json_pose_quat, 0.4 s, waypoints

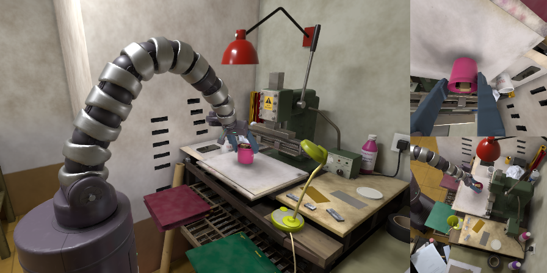R 623 350 195, 40 44 -81, -78 62 -5, 81. Camera 219 -642 594, 23 93 -30, 97 -24 -1
{"arm": {"position": [0.623, 0.350, 0.195], "rotation": [0.289, -0.422, 0.852, 0.114], "gripper": 0.081}}

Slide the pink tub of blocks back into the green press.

{"arm": {"position": [0.649, 0.397, 0.191], "rotation": [0.299, -0.370, 0.875, 0.094], "gripper": 0.076}}
